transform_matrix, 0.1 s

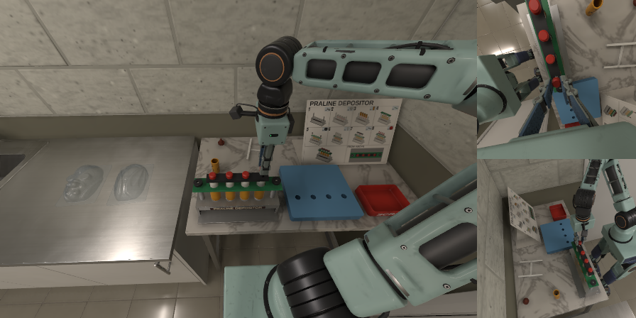R 332 47 257, 0 -1 -100, 100 0 0, 21. Base. Camera -1 133 647, 68 -2 -74, -3 -100 0
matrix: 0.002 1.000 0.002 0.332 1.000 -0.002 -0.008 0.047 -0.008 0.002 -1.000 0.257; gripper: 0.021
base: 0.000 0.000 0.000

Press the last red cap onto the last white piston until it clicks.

matrix: 0.002 1.000 0.002 0.332 1.000 -0.002 0.000 0.047 0.000 0.002 -1.000 0.249; gripper: 0.011
